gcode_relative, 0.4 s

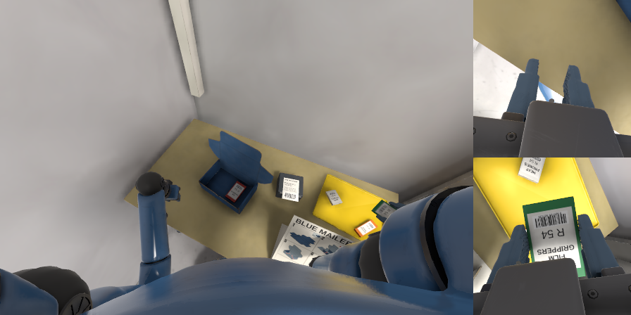R 242 -562 1117, 56 -10 -82, 52 -73 44, 55. L 411 225 1036, 18 -1 -98, -10 -100 0, 30. Base. Head -6 56. Camera 102 -7 1759, 56 -6 -83, -10 -99 0

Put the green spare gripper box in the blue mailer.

T1 G91 G1 X53.1 Y103.4 Z-13.7 A6.4 B8.0 C-6.8 S53.2
